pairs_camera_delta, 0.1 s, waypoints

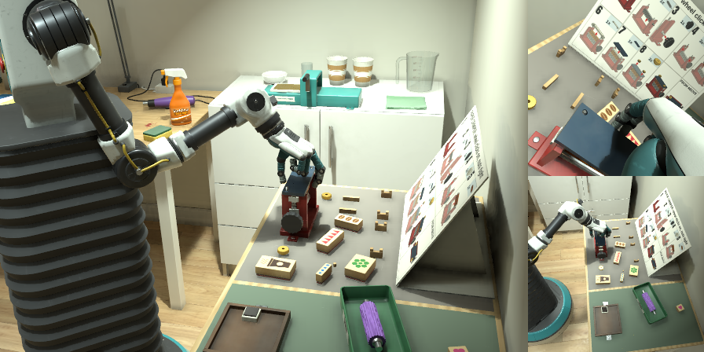R 86 9 1433, 4 91 41, 96 7 -26, 65, tips 15 7 124, 23 87 126, 6 87 125, -10 41 60, -22 41 54. Base. Camera 728, -4 -91 -42

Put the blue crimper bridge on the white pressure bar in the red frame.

position x=+0 y=-4 z=-2 rotation rx=+0.2 ry=-0.5 rz=-0.3 grip=-3 thumb thumb_x=+0 thumb_y=+3 thumb_z=+0 index index_x=+0 index_y=-3 index_z=+0 middle middle_x=+0 middle_y=-3 middle_z=+0 ring ring_x=+0 ring_y=-1 ring_z=+5 little little_x=+1 little_y=-1 little_z=+5 | base forward=+0 left=+0 turn_left=+0.0
